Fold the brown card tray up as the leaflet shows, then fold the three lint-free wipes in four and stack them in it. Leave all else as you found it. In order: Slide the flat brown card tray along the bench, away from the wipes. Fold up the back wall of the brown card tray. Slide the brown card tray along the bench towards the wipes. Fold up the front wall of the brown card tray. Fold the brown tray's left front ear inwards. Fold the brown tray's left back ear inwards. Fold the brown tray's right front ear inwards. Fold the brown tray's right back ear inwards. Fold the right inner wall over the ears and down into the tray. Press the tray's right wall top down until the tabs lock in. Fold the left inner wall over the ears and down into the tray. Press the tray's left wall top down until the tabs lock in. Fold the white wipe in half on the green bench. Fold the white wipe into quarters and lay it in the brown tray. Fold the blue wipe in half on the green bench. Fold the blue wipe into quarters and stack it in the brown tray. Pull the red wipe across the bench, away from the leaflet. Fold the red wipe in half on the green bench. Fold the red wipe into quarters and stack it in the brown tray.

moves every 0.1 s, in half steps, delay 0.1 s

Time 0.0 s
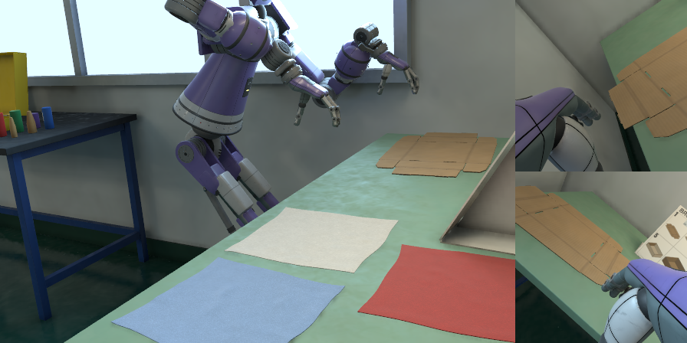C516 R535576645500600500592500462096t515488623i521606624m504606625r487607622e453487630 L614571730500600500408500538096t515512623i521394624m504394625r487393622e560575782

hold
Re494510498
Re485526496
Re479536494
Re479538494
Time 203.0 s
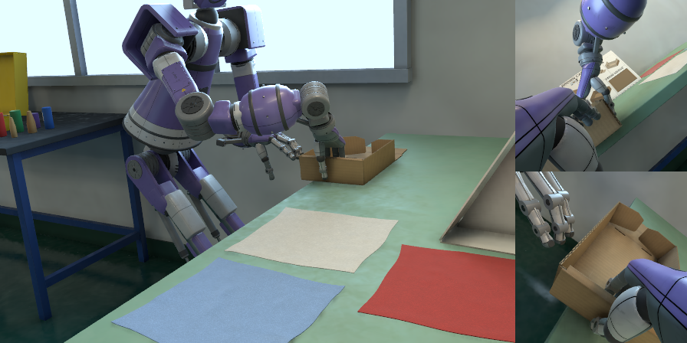C516 R535602596493599489551513585004t517543623i522562624m504562623r487562620e457557591 L508602627542580457445561558096t515512623i521394624m504394625r488393622e491592736

hold
hold
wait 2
L505502497
L507502496
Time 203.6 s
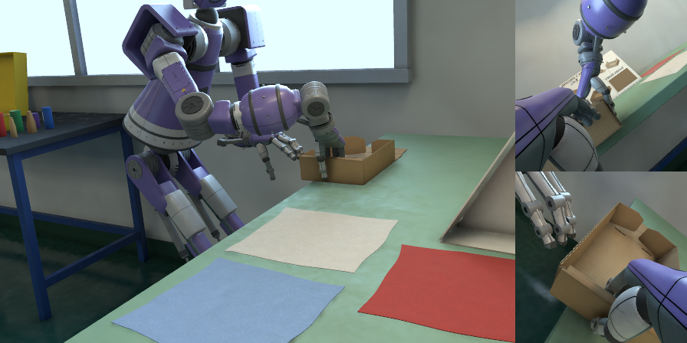C516 R535602596493599489551513585004t517543623i522562624m504562623r487562620e457557591 L508602627542580457445561558096t515512623i521394624m504394625r488393622e491592735

L510502494
L510500493
L512500493
L512500493
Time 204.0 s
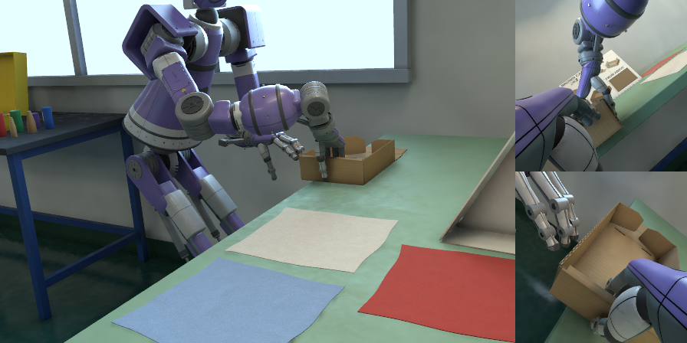C516 R535602596493599489551513585004t517543623i522562624m504562623r487562620e457557591 L510602626542580457445561558096t515512623i521394624m504394625r488393622e492592735

L512502493
L511500491
L511500491498500501500
L513500491
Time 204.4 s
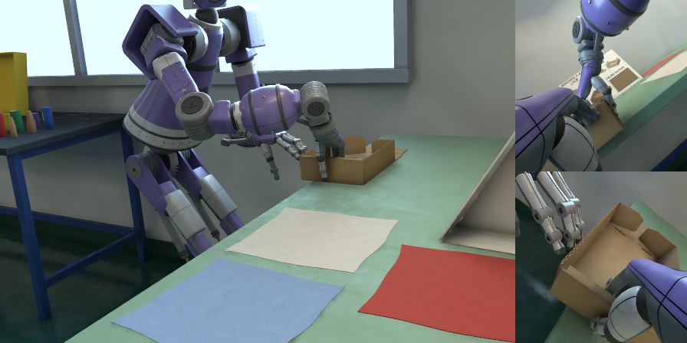C516 R535602596493599489551513585004t516543623i522562624m504562623r487562620e457557591 L511602625542580457445561558096t515512623i521394624m504394625r488395622e493592734

L515502492r500497499
L517502490r500496499
L515502490r500494499
L513502491500502500500
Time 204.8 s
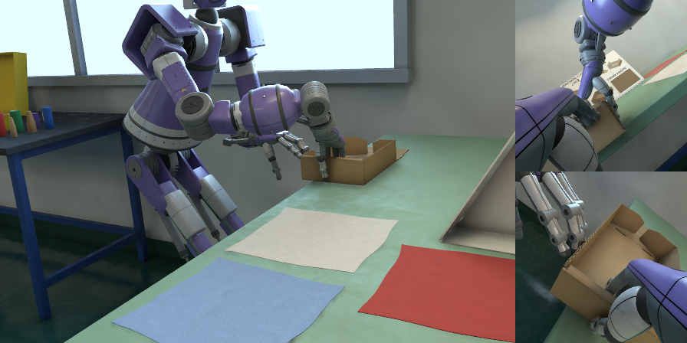C516 R535602596494599489551513585004t516543623i522562624m504562623r487562620e457557591 L513602624542579455445561557096t515512623i521394624m504394625r488397622e493592733

L511502491r500492498
L511502491r500491498
Lm500498499r500490497
Lm500497499r500489497
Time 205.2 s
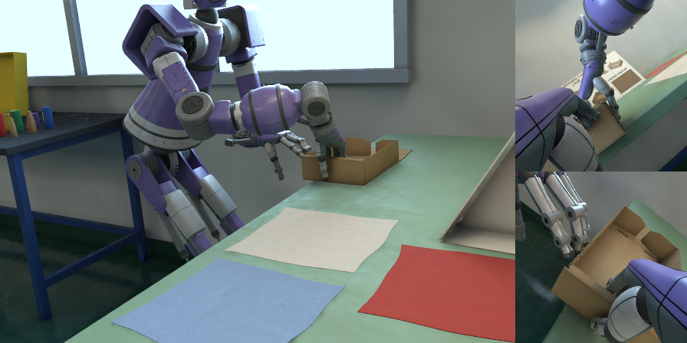C516 R535602596494599489551513585004t516544623i522562624m504562623r487562620e458557591 L514601624543578455446562556096t515512623i521394624m504395626r487398623e494592733

Lr501488496
Lm500497500r501487496
L504500495503502503500r501486496
L496494499505502504500m500497500r501486496
L492486500507502506500r501486495
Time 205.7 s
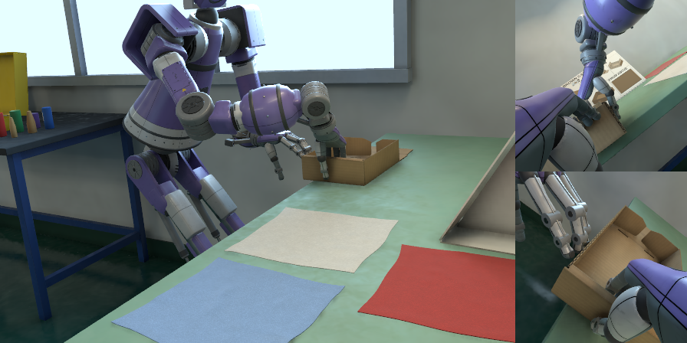C516 R535602596494599489552513585004t516544623i522562624m504562623r487561620e458557591 L514601624543579455445562556096t515512623i521394624m504394625r487397623e494592733

L489478501510500509500m501500500r501487495
L493468496513500512500m500501500r500492496e502498469
L497460489518498516500m500502500r500502501e503496451
L502456484520498518500r499509503
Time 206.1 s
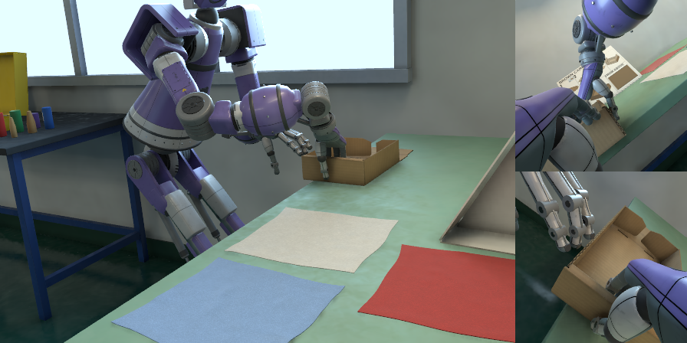C516 R535602596494599489551513585004t516544623i522562624m504562623r487561620e458557591 L512596624537585462441553561096t515512623i521394624m504393625r488383618e493591727

L505462481519498520500r499509503e505488431
L509468476519498520500e523482427
L516474471521498521500r500502501e538474424
L523482471519498520500e542470433
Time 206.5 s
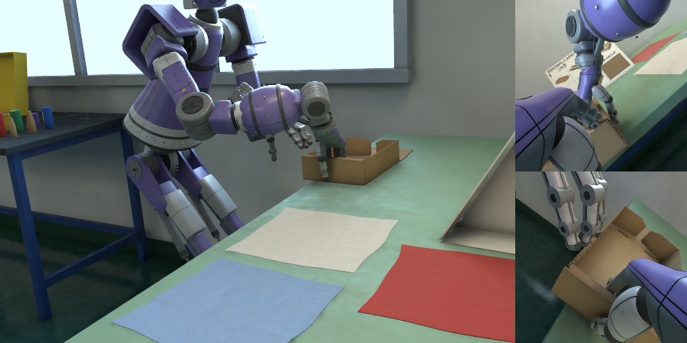C516 R535602596494599489551513585004t516544623i522562624m504562623r487561620e458557591 L512590621527593473434538565096t515512623i521394624m504394625r487392621e495589716

L524490475516498517500e536472446
L522498481511498512500e526480466
L516510488507500506500e522488488
L510514493501500502500e516494500
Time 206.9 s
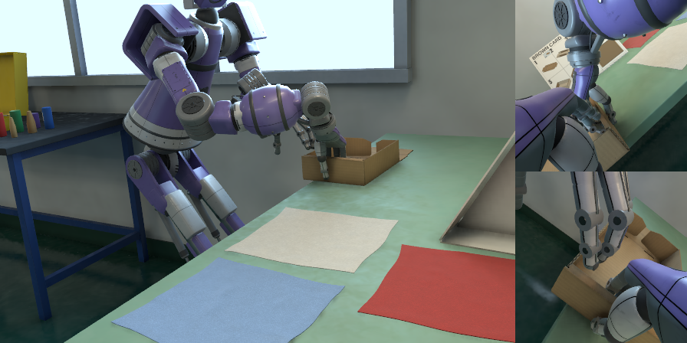C516 R535602596494599489551513585004t516544623i522562624m504562623r487561620e458557591 L516587617516598485430522568096t515512623i521394624m504394625r487393621e502584705

Le509498505
hold
L502502499
hold
hold
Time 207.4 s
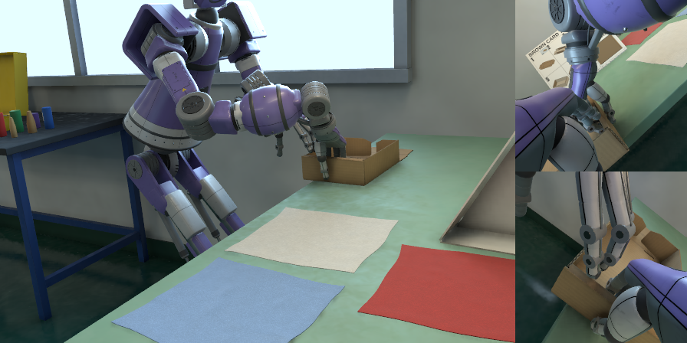C516 R535602596494599489551513585004t516544623i522562624m504562623r487561620e458557591 L517589616515598485430521568096t515512623i521394624m504394625r487393621e505583705

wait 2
L502504499
L501512496
L501518496
L501518496
L501516498
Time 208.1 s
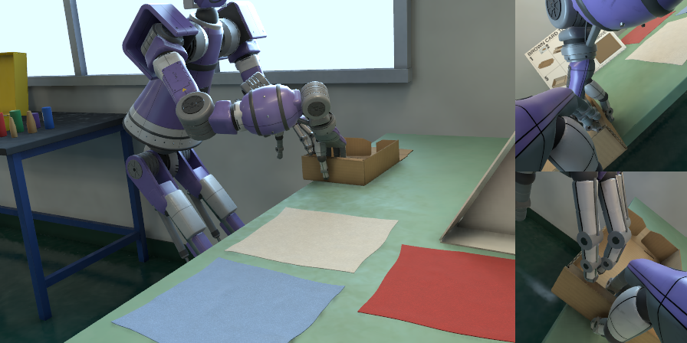C516 R535602596494599489551513585004t516544623i522562624m504562623r487561620e458557591 L517591615515598485430521568096t515512623i521394624m504394625r487393621e504583706

L502518501
L502520499i500502501
L502520499
L504520499i500505502
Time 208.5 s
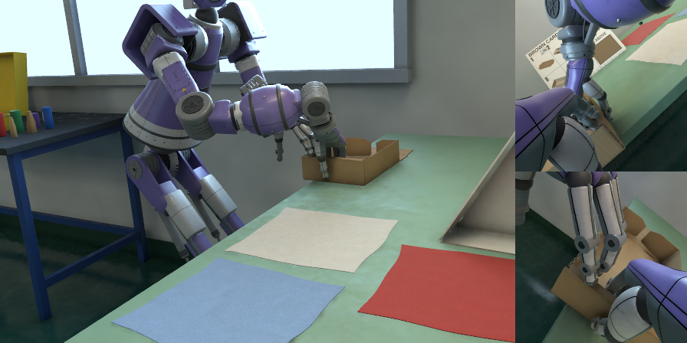C516 R535602596494599489552513585004t516544623i522562624m504562623r487561620e458557591 L516592615516597484430523568096t515512623i521391623m504394625r487393621e504584707

L504522499i500507502
L504522499i500508503
L504524499
Li500510504
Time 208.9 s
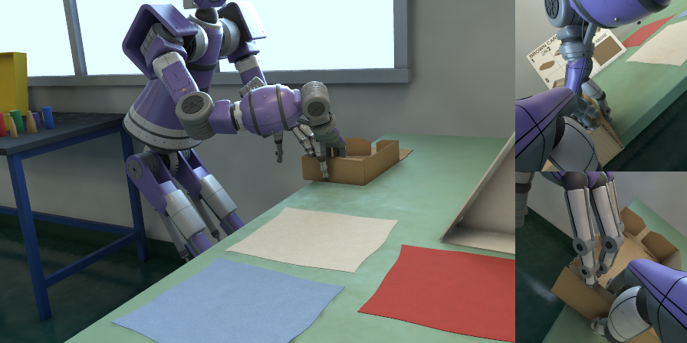C516 R535602596494599489552513585004t516544623i522562624m504562623r487561620e458557591 L516593615517597482431524568096t515512623i521389622m504394625r487393621e504584708

L506522500i500512504
Li500512504
Li499513504
Li499514504
Li499515505
Li499515505
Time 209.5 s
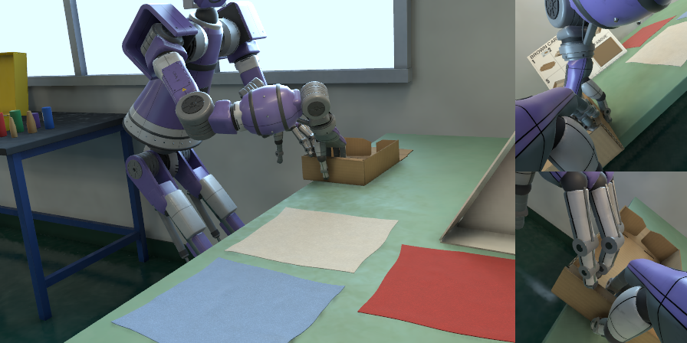C516 R535602596494599489552513585004t516544623i522562624m504562623r487561620e458557591 L516593615517597481431525568096t515512623i521390622m504394625r487393621e504585708

Li499516505
Rt503524488i499488496m500497499 Li499517505
Rt502520491i499491497m500499500r500500501
Rt501517493i499493498 Li499517505
Rt501515494i499494499m500500501 Li499518505
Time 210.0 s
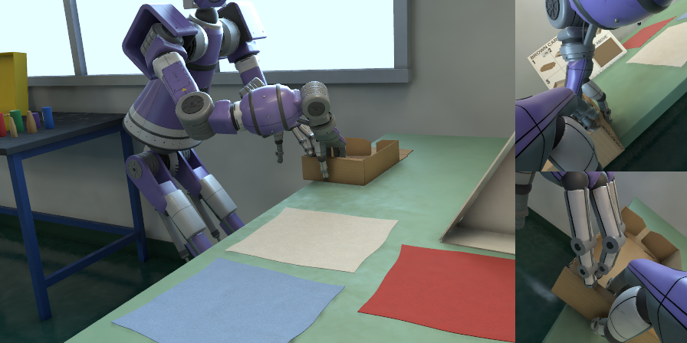C516 R535602596494599489551513585004t516544623i521562624m504562623r487562620e458557591 L516593615518597481431526568096t515512623i521391623m504394625r487393621e504585708

R496526501t501513495i499494499r500499500
Rt502512495i500495499 Li499518505
Ri500496499m500501500 Li499518505
Rt502511496 Li499519505
hold
Ri500497500 L503528505
Rt501511496 L505530505i499519505
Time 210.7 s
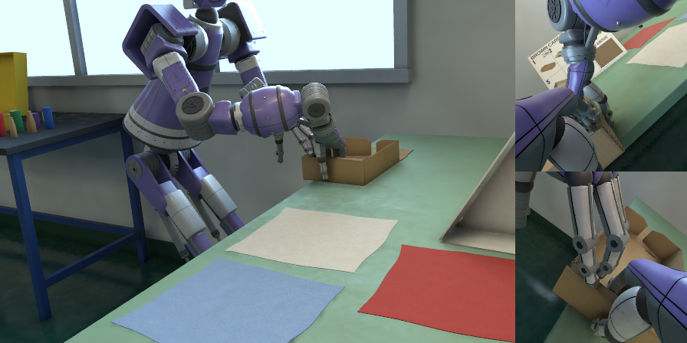C516 R535603596493599489551513585005t515543623i521562623m504564624r487562621e458557591 L517592615518597481431526567096t515512623i521393624m504394625r487393621e504584708

L506534508
L506534510
L506536510i498520505
L506536508i497521505
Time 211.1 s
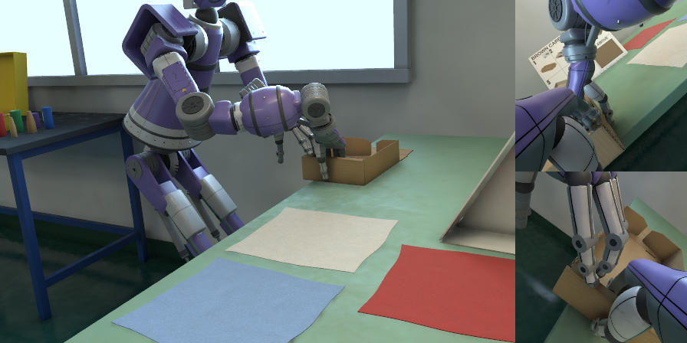C516 R535603596494599489551513585006t515543623i521562623m504564624r487562621e458557591 L517593615518596480431527568096t515512623i523392623m504394625r487393621e504585709

L507536506
L507536506i496524506
L507536506
L507538506
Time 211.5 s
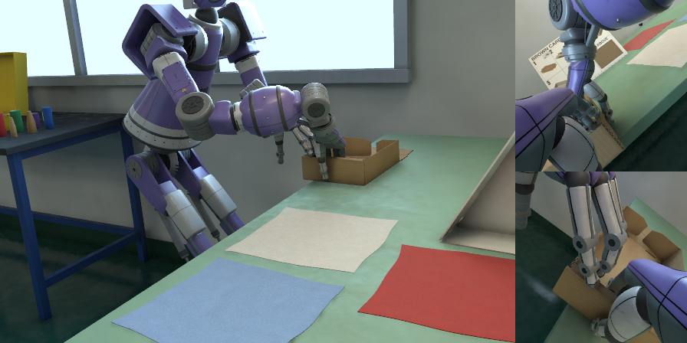C516 R535603596494599489551513585006t515543623i521562623m504564624r487562621e458557591 L517593615518596479432528568096t515512623i523390623m504394625r487393621e504585710

hold
Li496525506
L507538506
L507540506i496526506
Li496526506
Li496526506
hold
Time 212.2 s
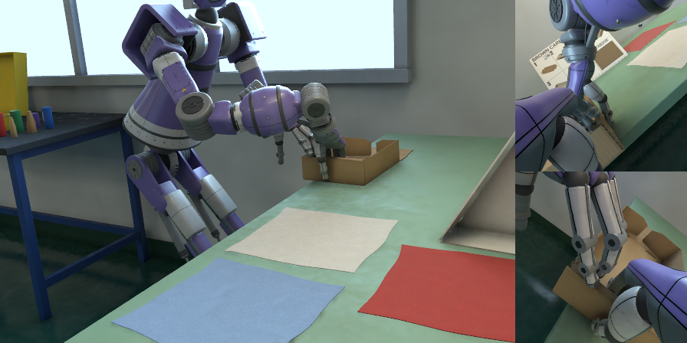C516 R535603596494599489551513585006t515542623i521562623m504564624r487562621e458557591 L517593615519596478432529568096t515512623i522391623m504394625r487393621e504585710

Rt501510496 Li496527506
hold
Li496528506
hold
L506536508
L506530508i495528506e507496491
L507524506i495529506e516492488
L509518507e520490487
L506514508e518488488
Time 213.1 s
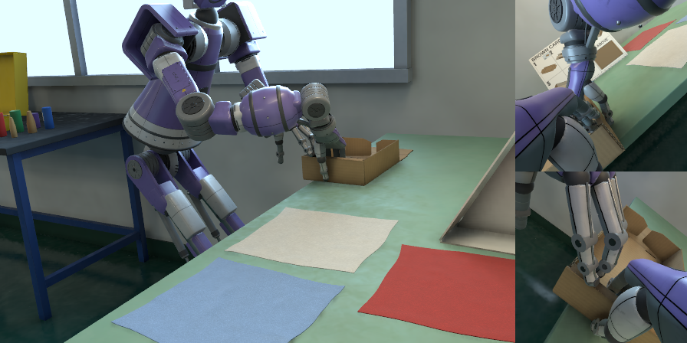C516 R535603596494599489551513585006t515542623i521562623m504564624r487562621e458557591 L517593615518596479432528568096t515512623i521393624m504394625r487393621e506585709

L506510508i496526505e517488490
L504510507e513490491
Li496522504
Li496519503
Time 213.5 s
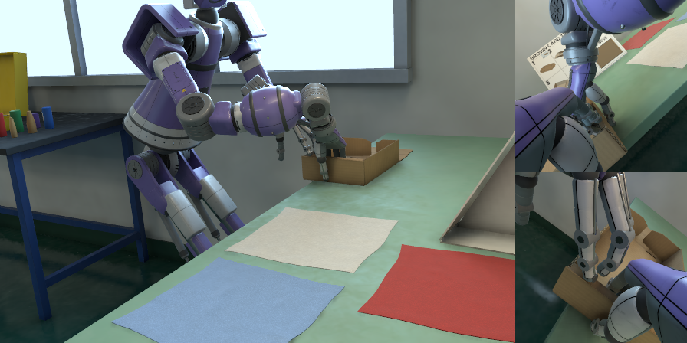C516 R535603596493599489551513585006t515542623i521562623m504564624r487562621e458557591 L517591615517597482431525568096t515512623i521400626m504394625r487393621e510582707

Li497518503
Li497516503
L504518509i497515502
L505520512506498502500i497514502
L505524512504498501500i497513502
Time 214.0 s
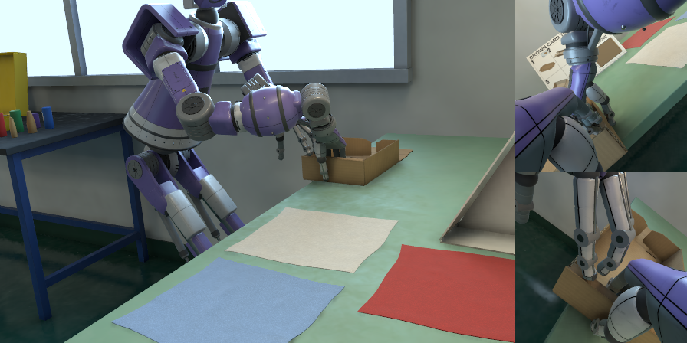C516 R535603596493599489551513585006t515542623i521562623m504564624r487562621e458557591 L517591615517597482431524568096t515512623i520401626m504394625r487393621e510582707

L502528507503500503500i499507501
R496522499 L502520501i500495499
L499522502i500492498
L499522502i500490497
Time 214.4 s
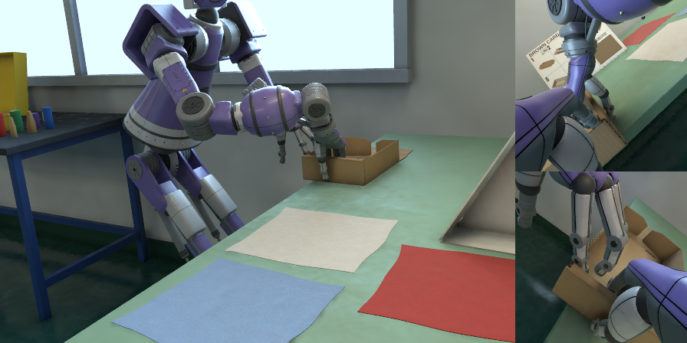C516 R535603597493599489551513585006t515542623i521562623m504564624r487561621e458557591 L518594617517597483431524568096t515512623i517409628m504394625r487393621e510583709

L500522500i501490497
L501522498i502491497
L498520499i502492497
L498518499i503492497
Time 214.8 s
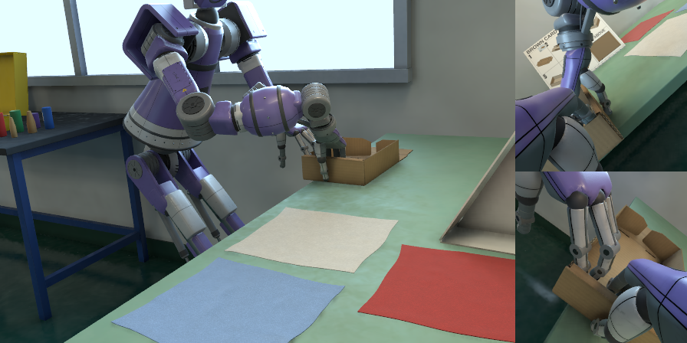C516 R535603596493599489551513585006t515542623i521562623m504564624r487561621e458557591 L518597617516597483431523568096t515512623i518399625m504394625r487393621e509583711

L500520500i503493497
L500522500i504494497
L498522499i504495498
L499522498
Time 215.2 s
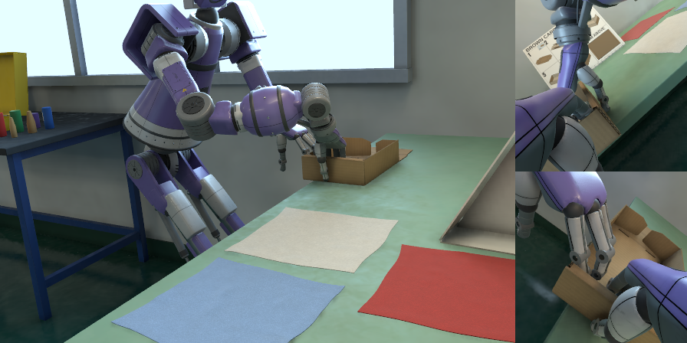C516 R535603597493599489551513585006t515542623i521562623m504564624r487561621e458557591 L518600617517597483431524568096t515512623i520392623m504394625r487393621e509584712

L499522498i504498499
L497522497i504500499
L496520499i504501500
Li504502500
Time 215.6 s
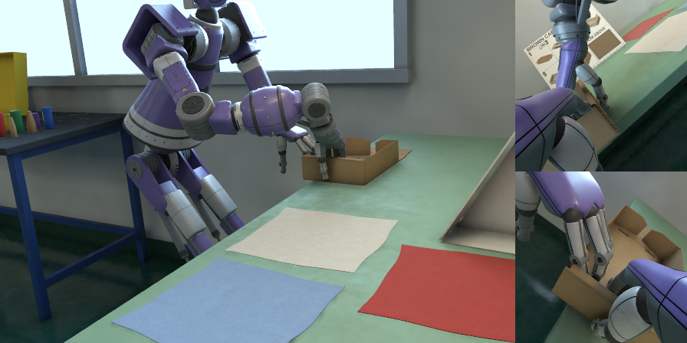C516 R535603597493599489551513585006t515542623i521562623m504564624r487561621e458557591 L518601617517597482430525567096t515512623i520389622m504394625r487393621e508584713

Li504503501
Li505503501
L501502498502500501500i505504501
L500502500504502501500i505505501
L498500499506504502500
L496490501505504504500
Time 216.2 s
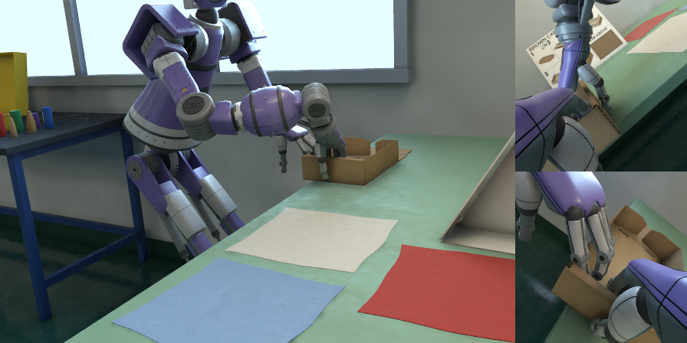C516 R535603597493599489551513585006t515542623i521562623m504564624r487561621e458557591 L519600617517597482430525567096t515512623i522392623m504394625r487393621e508585713

L496474501505502504500i503503500
L498458501507502506500i502501500
L498450501509502507500
L498452501509502507500i500495498e515480469
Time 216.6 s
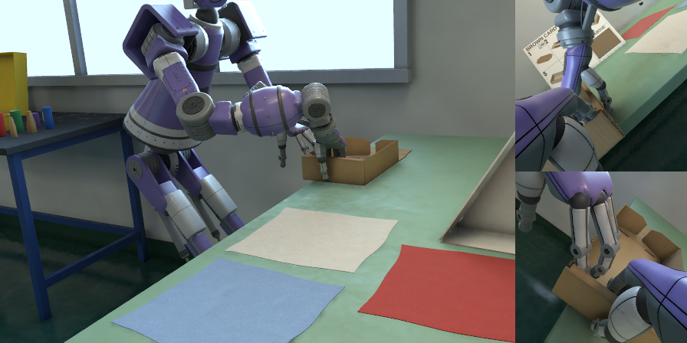C516 R535603597493599489551513585006t515542623i521562623m504564624r487561621e458557591 L518596618515598485430521568096t515512623i524398625m504394625r487393621e509583710

L497464497509502507500i500494497e523478471
L493480490507500506500i499494497e520480472
L490496485i498496499e514484479
L493506488i498497499e512490489
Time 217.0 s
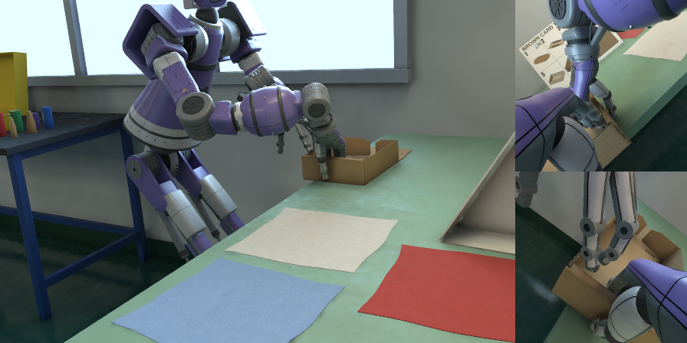C516 R535603597493599489551513585006t515542623i521562623m504564624r487561621e458557591 L517588618510599491430514570096t515512623i523397625m504394625r487393621e512579704

L498510493e511494497
hold
hold
hold
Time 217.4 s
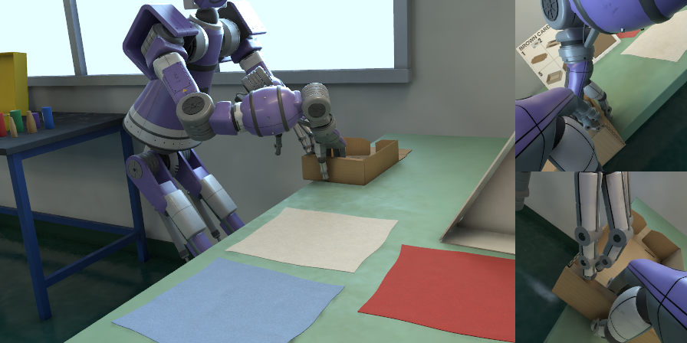C516 R535603597493599489551513585006t515542623i521562623m504564624r487561621e458557591 L516589616510599491429513570096t515512623i521394624m504394625r487393621e514578702

hold
hold
L501502498
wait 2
L501502498
Le508494500
L501506498
L502508499e516492502
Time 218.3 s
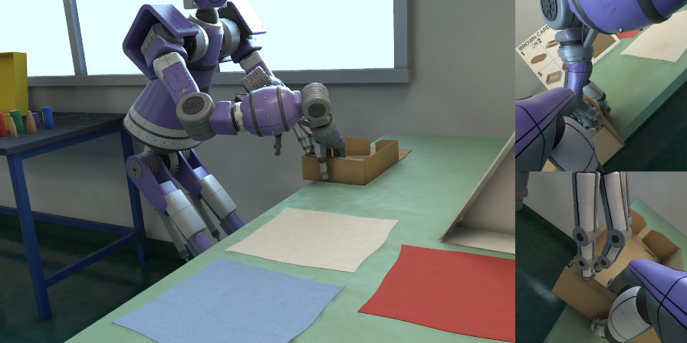C516 R535603597493599489551513585006t515542623i521562623m504564624r487561621e458557591 L515589616510599491430513570096t515512623i521394624m504394625r487393621e515578702

L501510498e516494502
L502512499
L502514499i500502501
L502516501
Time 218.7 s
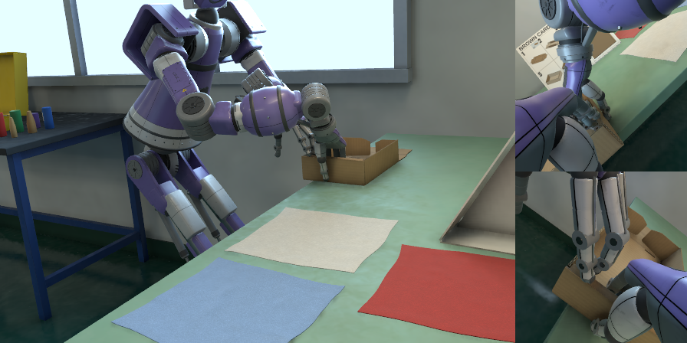C516 R535603597493599489551513585006t515542623i521562623m504564624r487561621e458557591 L515590616510599490430514570096t515512623i521392623m504394625r487393621e517576703

L502518501i500503501
L502520499
L504520499i500505502
L504520499i500506502
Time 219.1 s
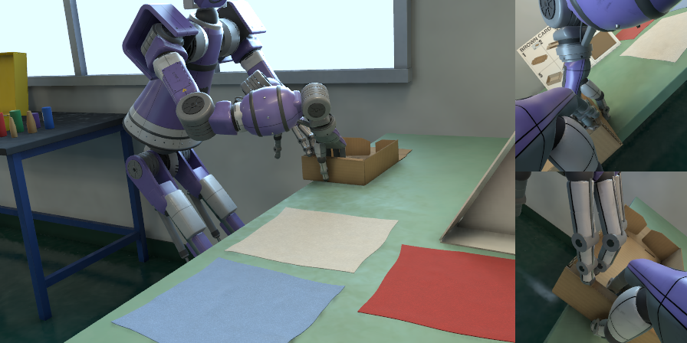C516 R535603597493599489551513585006t515542623i521562623m504564624r487562621e458557591 L515591616511599489430516570096t515512623i521391623m504394625r487393621e517577704

L504522499i500508503
hold
Li500509503
Li500510503
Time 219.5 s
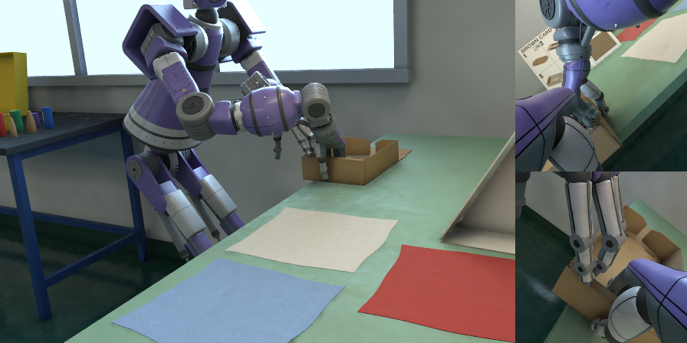C516 R535603597493599489551513585006t515542623i521562623m504564624r487562621e458557591 L515591616512599488430517569096t515512623i521390623m504394625r487393621e517577704

Li500510504
Li501511504
Li501512504
hold
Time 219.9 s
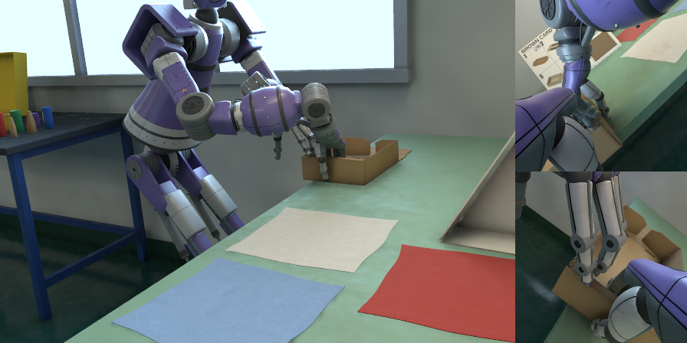C516 R535603597493599489551513585006t515542623i521562623m504564624r487562621e458557591 L515591616512598488430517569096t515512623i521391623m504394625r487393621e517577704

L504518501i500513504
L503508503505500504500
L503498503501500498500i500513504
L504494501494500492500i499513504
L504490501487500486500
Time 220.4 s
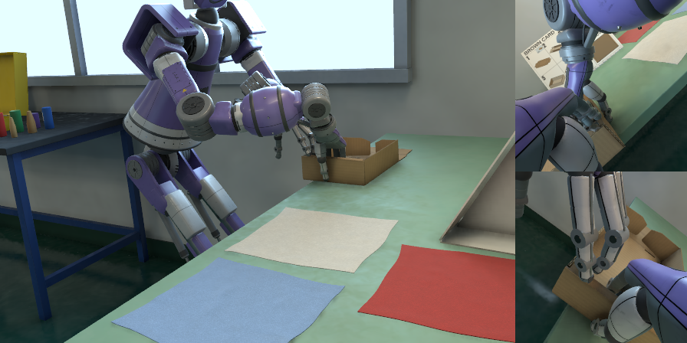C516 R535603597493599489551513585006t515542623i521562623m504564624r487561621e458557591 L516590616514598486431520569096t515512623i522397625m504394625r487393621e517577705

L506496500482500482500i499505501
L507500498481498480500i500496499e506506524
L505508497479500478500i500490497
L505510497479500478500i500489497
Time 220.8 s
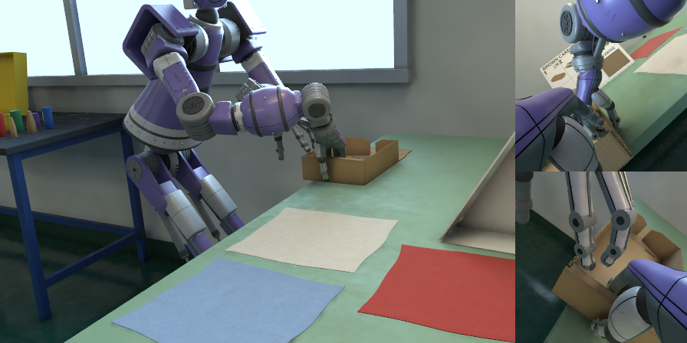C516 R535603597493599489551513585006t515542623i521562623m504564624r487562621e458557591 L517589615529591472435541564096t515512623i521402627m504394625r487393621e518579710

L505516497477500477500i500493498
L505518495479500479500
L505524495479500479500i500498499
L505526495480500482500e499504518
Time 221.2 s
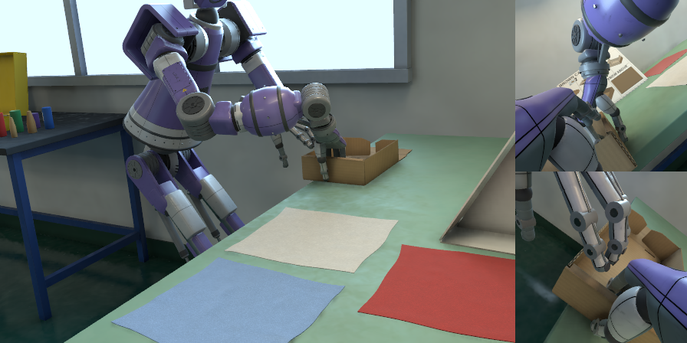C516 R535603597493599489551513585006t515542623i521562623m504564624r487562621e458557591 L519592614541582460442558557096t515512623i521395624m504394625r487393621e518581714

L504524495485502485500
L505520495491502489500
L503512497495500495500
hold
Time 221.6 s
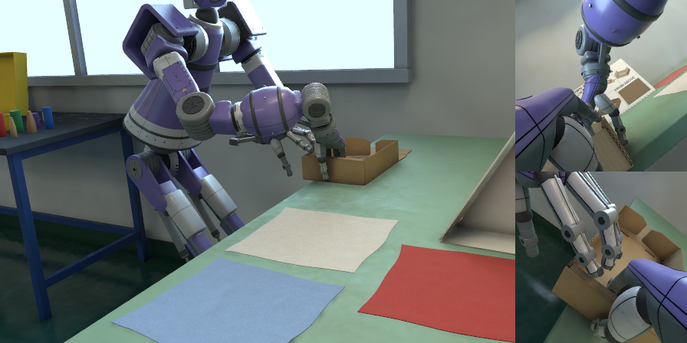C516 R535603597493599489551513585006t515542623i521562623m504564624r487561621e458557591 L520596614549573452449568552096t515512623i521398625m504394625r487393621e517581717

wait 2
L501502498
L502506499
L502508499
L502510501
